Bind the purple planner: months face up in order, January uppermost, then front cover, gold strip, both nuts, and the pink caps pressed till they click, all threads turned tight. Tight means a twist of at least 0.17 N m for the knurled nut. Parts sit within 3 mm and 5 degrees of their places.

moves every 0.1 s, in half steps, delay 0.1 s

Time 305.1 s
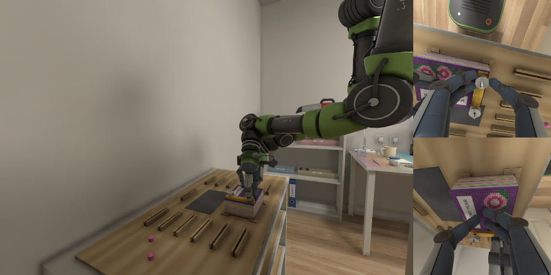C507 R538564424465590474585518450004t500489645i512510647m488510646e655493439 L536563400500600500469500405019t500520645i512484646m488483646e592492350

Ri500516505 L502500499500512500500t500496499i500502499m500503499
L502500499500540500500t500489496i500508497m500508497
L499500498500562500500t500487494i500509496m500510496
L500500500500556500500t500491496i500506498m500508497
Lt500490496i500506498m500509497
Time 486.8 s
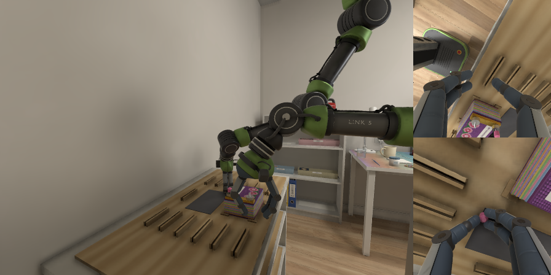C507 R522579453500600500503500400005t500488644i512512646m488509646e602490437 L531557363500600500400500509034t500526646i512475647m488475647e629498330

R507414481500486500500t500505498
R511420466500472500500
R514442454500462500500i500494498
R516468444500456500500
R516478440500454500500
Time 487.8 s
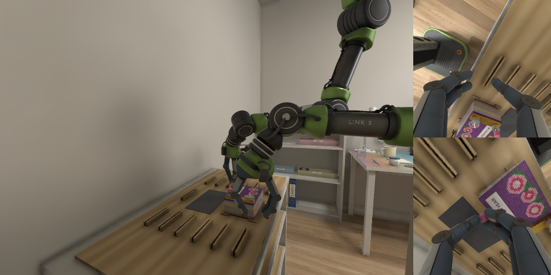C507 R526560435500600501549501413005t500488644i512512646m488509646e620498433 L531557363500600500400500509034t500526646i512475647m488475647e629498330

R516484440498454501500
R517484442500452500500
R515484441500452500500
R517486442500452500500
R516484440500454500500
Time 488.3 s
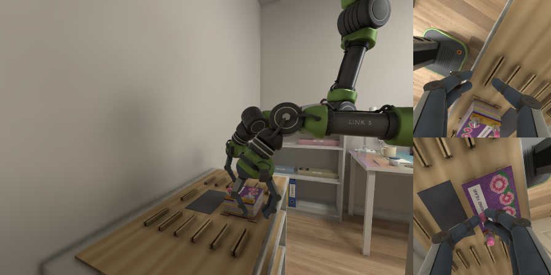C507 R529557422500600501577500436005t500488644i512512646m488509646e626500432 L531557363500600500400500509034t500526646i512475647m488475647e629498330

R517484442500454500500
R517484442498454501500
R517484442498454501500
R515484442498454501500
R513486448500458500500
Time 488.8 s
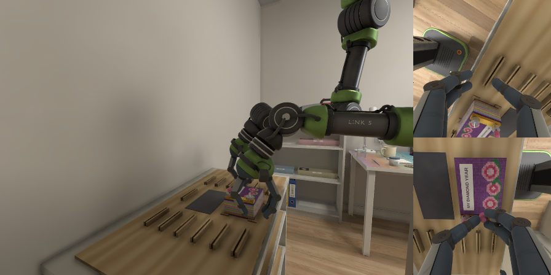C507 R532554409500600501594500466005t500488644i512512646m488509646e630501432 L531557363500600500400500509034t500526646i512475647m488475647e629498330

R512490455500464500500
R509496472499478498500
R507502486
R503504497498496501500
hold
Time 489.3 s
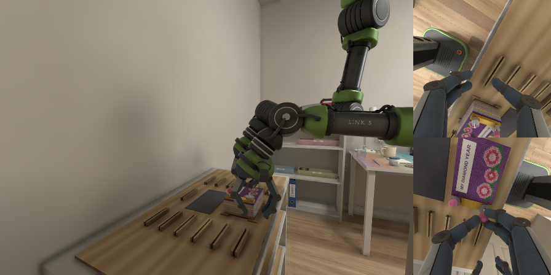C507 R534553401500600501599500488005t500488644i512512646m488509646e631501431 L531557363500600500400500509034t500526646i512475647m488475647e629498330

R503500501
hold
hold
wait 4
R503504501498500495500
R504508500494500487500
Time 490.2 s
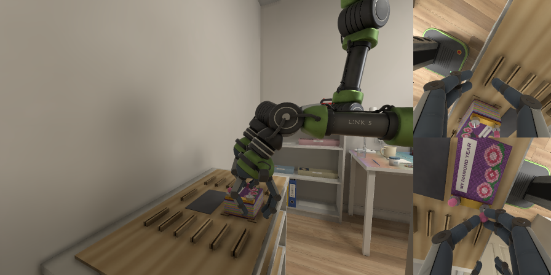C507 R534553401500600500599500489005t500488644i512512646m488509646e632501431 L531557363500600500400500509034t500526646i512475647m488475647e629498330

R504514500492500486500
R504516500492500486500
R503514501
R503508501
R503506501
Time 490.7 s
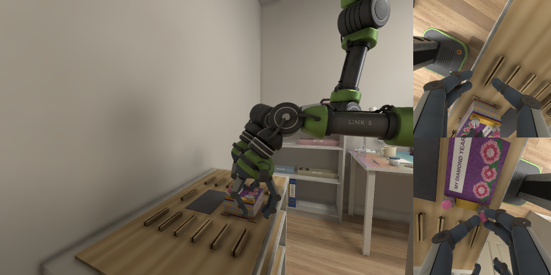C507 R535556400508600495599491489005t500488644i512512646m488509646e629500431 L531557363500600500400500509034t500526646i512475647m488475647e629498330

R503502501500500500500
hold
R502498499
hold
Rt500504499m500495498
hold
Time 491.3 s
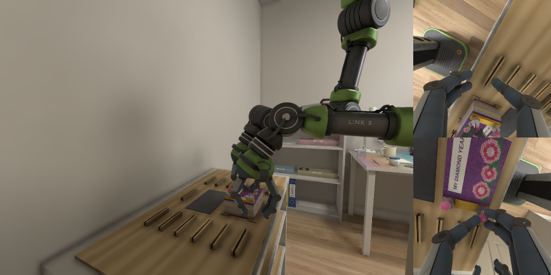C507 R535557400509599495599491489005t500488644i512512646m488509646e629500431 L531557363500600500400500509034t500526646i512475647m488475647e629498330

hold
hold
R503500501
R503504501
R503506501
R503506501
